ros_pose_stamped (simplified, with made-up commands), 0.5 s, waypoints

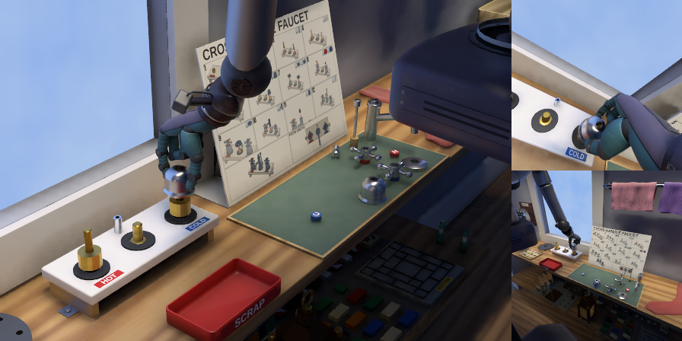R 532 185 126, -1 13 -99, 100 7 0, 27, tips 15 17 124, 15 74 125, 6 45 63, -10 42 56, -22 42 51. Base. Camera -370 872 734, 64 -61 -47, -69 -73 1
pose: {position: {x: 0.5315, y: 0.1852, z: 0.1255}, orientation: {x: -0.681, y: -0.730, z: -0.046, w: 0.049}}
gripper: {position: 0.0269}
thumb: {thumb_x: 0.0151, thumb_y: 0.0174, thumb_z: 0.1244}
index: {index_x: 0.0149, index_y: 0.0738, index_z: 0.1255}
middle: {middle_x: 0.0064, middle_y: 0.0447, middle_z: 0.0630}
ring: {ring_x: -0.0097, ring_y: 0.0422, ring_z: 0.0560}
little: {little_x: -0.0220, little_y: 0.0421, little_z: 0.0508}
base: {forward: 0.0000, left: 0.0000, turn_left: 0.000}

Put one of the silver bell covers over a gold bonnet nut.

pose: {position: {x: 0.5304, y: 0.1848, z: 0.1207}, orientation: {x: -0.681, y: -0.730, z: -0.047, w: 0.049}}
gripper: {position: 0.0116}
thumb: {thumb_x: 0.0150, thumb_y: 0.0324, thumb_z: 0.1224}
index: {index_x: 0.0166, index_y: 0.0588, index_z: 0.1225}
middle: {middle_x: 0.0065, middle_y: 0.0447, middle_z: 0.0629}
ring: {ring_x: -0.0107, ring_y: 0.0432, ring_z: 0.0560}
little: {little_x: -0.0216, little_y: 0.0417, little_z: 0.0511}
base: {forward: 0.0000, left: -0.0001, turn_left: 0.000}
